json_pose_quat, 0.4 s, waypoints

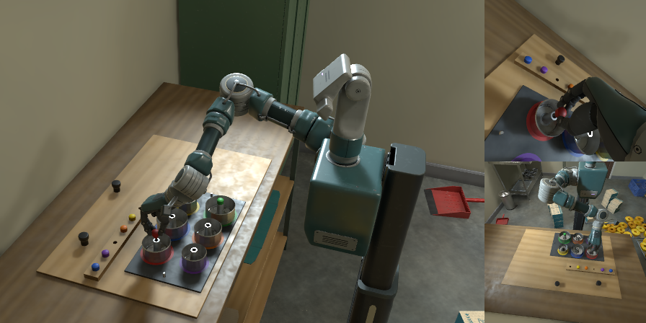R 526 70 101, 1 0 -100, 99 -10 1, 11, tips 13 32 124, 25 59 127, 6 58 125, -10 43 56, -22 42 51. Base. Camera 20 1081 1135, 21 -79 -58, -96 -28 4
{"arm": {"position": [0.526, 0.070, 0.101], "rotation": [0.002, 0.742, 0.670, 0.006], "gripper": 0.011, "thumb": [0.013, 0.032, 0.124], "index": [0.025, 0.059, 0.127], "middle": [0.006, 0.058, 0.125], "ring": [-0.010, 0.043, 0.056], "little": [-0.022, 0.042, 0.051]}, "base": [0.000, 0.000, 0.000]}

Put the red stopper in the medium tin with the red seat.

{"arm": {"position": [0.524, 0.069, 0.084], "rotation": [0.009, 0.742, 0.670, 0.027], "gripper": 0.000, "thumb": [0.020, 0.057, 0.114], "index": [0.021, 0.042, 0.120], "middle": [0.006, 0.047, 0.120], "little": [-0.021, 0.041, 0.051]}}
